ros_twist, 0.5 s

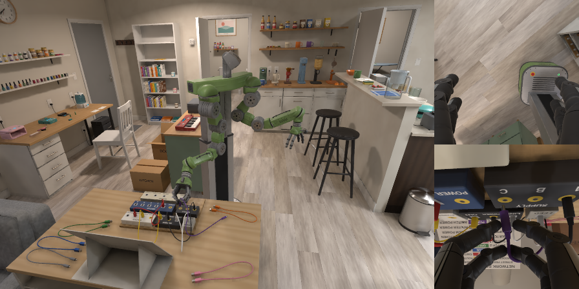R 283 -586 883, 54 -65 -53, 77 64 -2, 15, tips 19 -14 146, 18 16 147, -18 7 141, -18 -7 141. L 363 385 980, 0 0 -100, 0 -100 0, 126, tips 18 74 147, 18 -74 147, -18 -74 147, -18 74 147. Base. Camera 1329 -1071 1775, -73 54 -43, 61 79 -4

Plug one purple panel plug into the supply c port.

right_twist: {linear: {x: -0.001, y: -0.002, z: 0.003}, angular: {x: 0.04, y: -0.02, z: 0.02}}
right_gripper: {position: 0.014}
right_thumb: {thumb_x: 0.000, thumb_y: 0.000, thumb_z: 0.000}
right_index: {index_x: 0.000, index_y: 0.000, index_z: 0.000}
right_middle: {middle_x: 0.000, middle_y: 0.000, middle_z: 0.000}
right_ring: {ring_x: 0.000, ring_y: 0.000, ring_z: 0.000}
left_twist: {linear: {x: 0.000, y: 0.001, z: 0.000}, angular: {x: 0.00, y: 0.00, z: 0.00}}
left_gripper: {position: 0.126}
left_thumb: {thumb_x: 0.000, thumb_y: 0.000, thumb_z: 0.000}
left_index: {index_x: 0.000, index_y: 0.000, index_z: 0.000}
left_middle: {middle_x: 0.000, middle_y: 0.000, middle_z: 0.000}
left_ring: {ring_x: 0.000, ring_y: 0.000, ring_z: 0.000}
cmd_vel: {linear: {x: 0.000, y: 0.000}, angular: {z: 0.000}}
